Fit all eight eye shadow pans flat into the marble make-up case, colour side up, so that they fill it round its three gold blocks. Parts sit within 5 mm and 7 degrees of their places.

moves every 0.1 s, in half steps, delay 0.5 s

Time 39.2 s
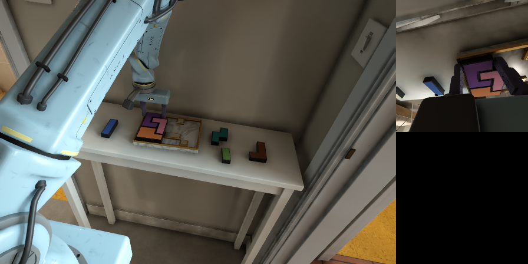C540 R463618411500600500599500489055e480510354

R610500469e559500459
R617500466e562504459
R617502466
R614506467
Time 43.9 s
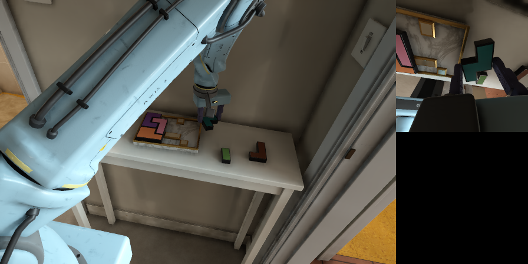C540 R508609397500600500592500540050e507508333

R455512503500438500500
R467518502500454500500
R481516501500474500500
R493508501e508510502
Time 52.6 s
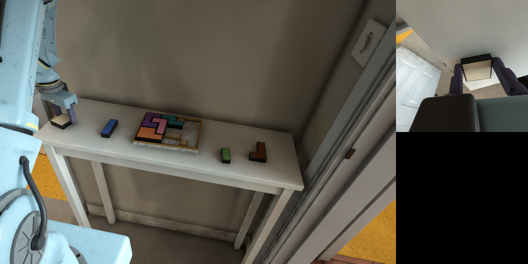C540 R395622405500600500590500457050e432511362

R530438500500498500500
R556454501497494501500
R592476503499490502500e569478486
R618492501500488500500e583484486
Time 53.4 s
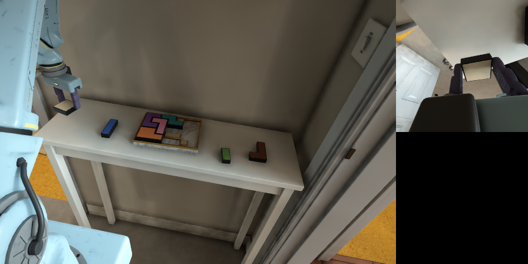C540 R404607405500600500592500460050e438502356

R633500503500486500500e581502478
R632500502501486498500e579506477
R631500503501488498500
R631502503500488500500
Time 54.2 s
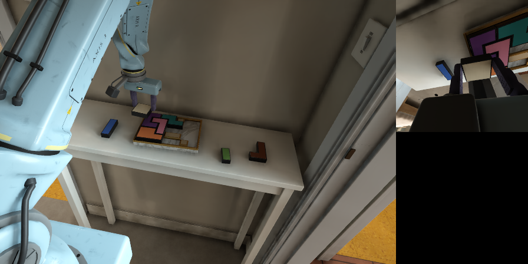C540 R461607406500600501598500479050e475500349

R540522502
R515512501
R502504501
hold
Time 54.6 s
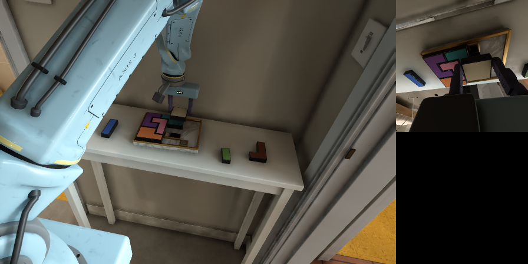C540 R489609407499600501599501487050e490504344

hold
hold
hold
hold
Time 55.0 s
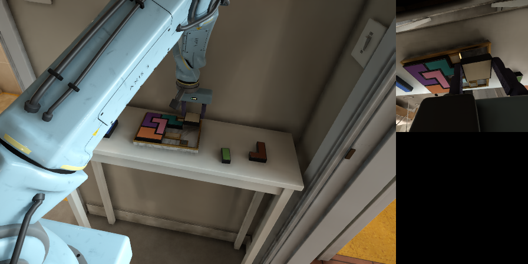C540 R496613408499600501600501490050e496509344

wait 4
R500502500
R502504501
R502508501
R500510500
R498512499
R500514500
R500514500
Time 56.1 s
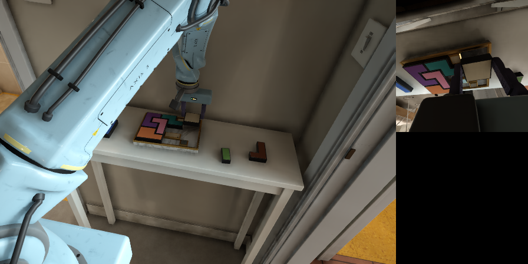C540 R496613408499600501599501490050e496509344

R500512500
R500510500
R501508503
hold
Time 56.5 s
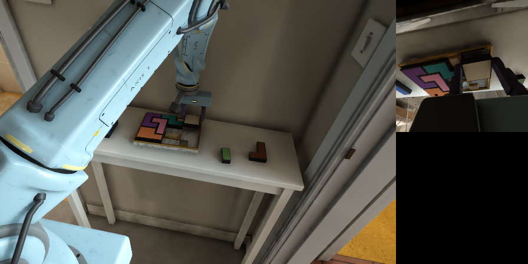C540 R496616408499600501599501490050e496510345

hold
hold
R498500499500500500510
R498500499500500500505
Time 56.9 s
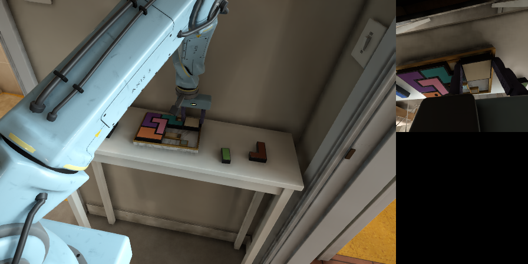C540 R496618408499600501599501490050e497512346

R497500501
hold
hold
hold
hold
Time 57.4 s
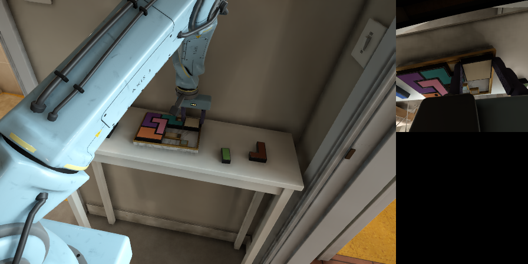C540 R496618408499600501599501490055e496512347

hold
R501492498
R501480498
R504464497500504500500e501480482
R513456493501510498477e501476478
R536466481500528500500
R557484467500548500500
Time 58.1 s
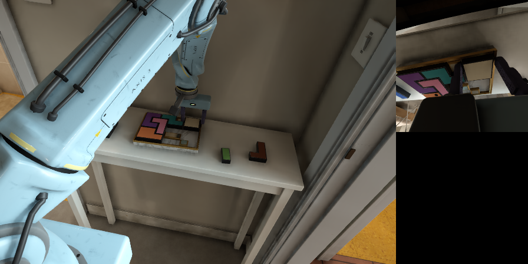C540 R496618408499600501599501490055e496512347

R579496457500566500500
R589500451500576500500
R592500448500578500500
R592500448500578500500
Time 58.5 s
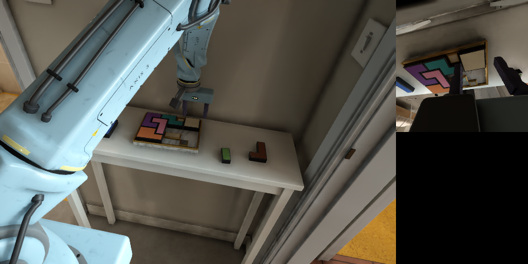C540 R498611407500600501599500484050e496508343

R593500446500580500500e529500472
R592500448500578500500e530504475
R592506448500578500500e529510480
R586512451500574500500
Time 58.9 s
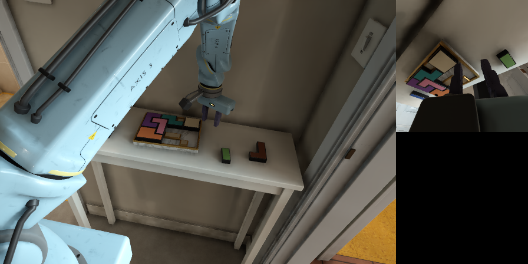C540 R515610397500600501578501438032e500505337

R572520460500560500500
R552524472500544500500
R527520485500524500500
R510512494
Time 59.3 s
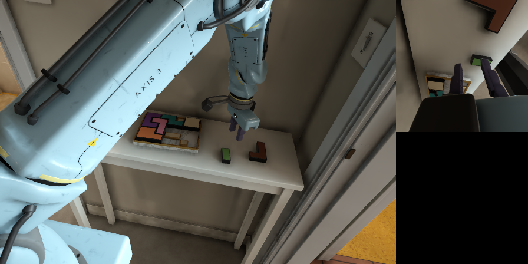C540 R536610386500600501530501405032e505505331

hold
R500502500
hold
hold
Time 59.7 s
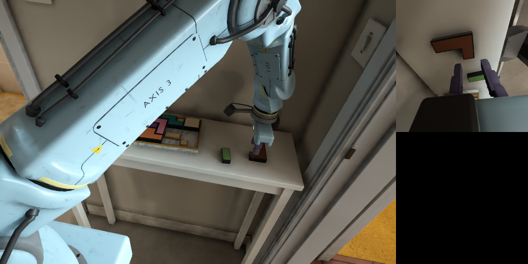C540 R550614378500600500489500401032e511509329

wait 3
R502506501
R504514502
R503522504
R501524503
R500522500
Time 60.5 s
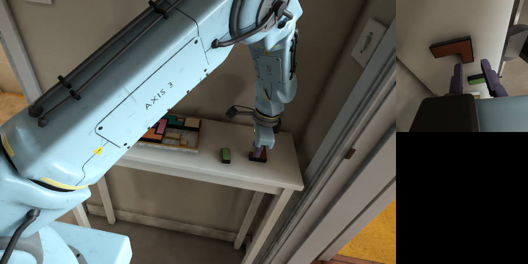C540 R550615378500600501488501401032e512510330

R500518500
R500512500
R500506500
R500502500
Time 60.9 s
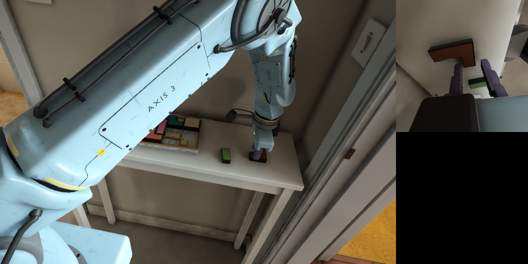C540 R550619379500600501488500401032e513512331

hold
R500500500499500502490
hold
hold
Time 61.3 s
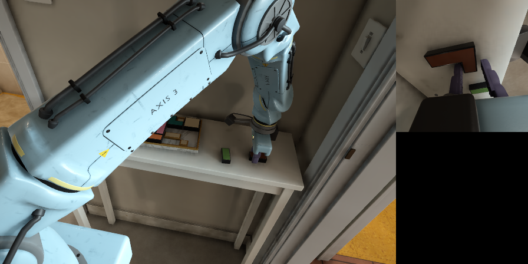C540 R551622379500600501488501401032e514514332

hold
R500500500500500500496
hold
hold
hold
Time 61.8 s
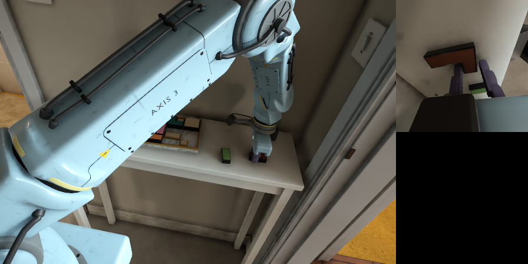C540 R551622379499600500488500401025e514515332

R500492500
R500480500
R500456500
R495440502500496500500
R475442504500480500500
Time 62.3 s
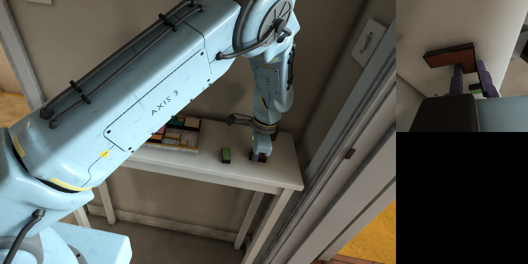C540 R551622379499600500488500401024e514515332

R452458508500462500500
R429478513500442500500e476468489
R408492518500426500500e476472494
R399500518500418500500e475476500
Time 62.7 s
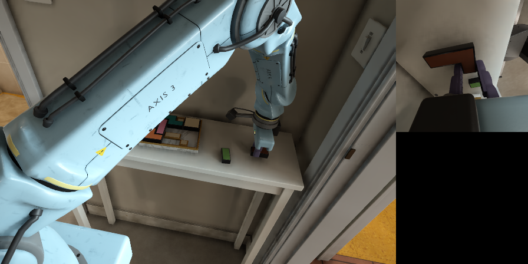C540 R550616379499600500488500401024e512512331

R398500519500416500500e475480504
R397500521500416500500e475484509
R395500520500416500500e474486511
R398504519500418500500e476492514
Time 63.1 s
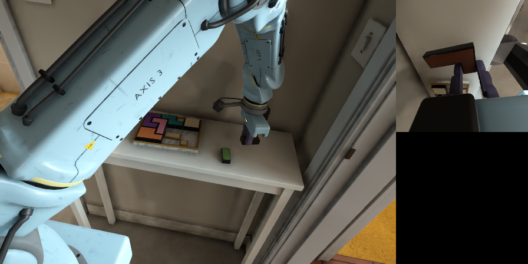C540 R538608381499600500522500402024e507504328

R404510518500422500500
R422518514499436502500
R441522511499454502500
R469518506500474500500
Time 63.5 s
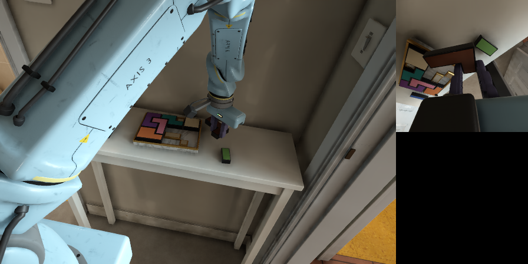C540 R516608385500600500576500435024e502499329

R487510502
R498504499500498500500
hold
hold
